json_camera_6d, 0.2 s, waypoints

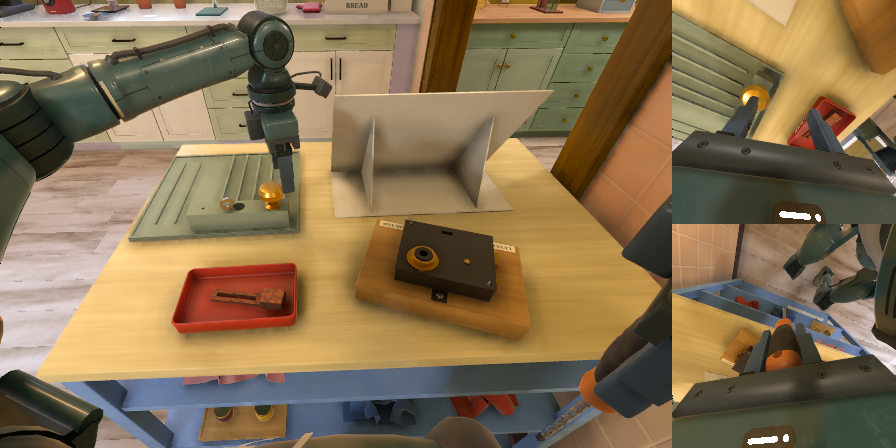R 189 92 203, 0 75 66, -80 40 -45, 33. L -93 -89 569, 0 74 67, 33 64 -70, 69. Base. Head 19 42. Camera 469, 0 -74 -67
{"right": {"position": [0.189, 0.092, 0.203], "rotation": [0.600, 0.529, -0.600, -0.800, 0.401, -0.446], "gripper": 0.033}, "left": {"position": [-0.093, -0.089, 0.569], "rotation": [0.945, -0.222, 0.241, 0.328, 0.636, -0.699], "gripper": 0.069}, "base": [0.000, 0.000, 0.000], "head": [0.340, 0.733]}

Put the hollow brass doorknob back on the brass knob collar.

{"right": {"position": [0.189, 0.092, 0.203], "rotation": [0.600, 0.529, -0.600, -0.800, 0.401, -0.446], "gripper": 0.000}, "left": {"position": [-0.120, -0.102, 0.597], "rotation": [0.913, -0.276, 0.301, 0.409, 0.614, -0.675], "gripper": 0.069}, "base": [0.000, 0.000, 0.000], "head": [0.338, 0.732]}
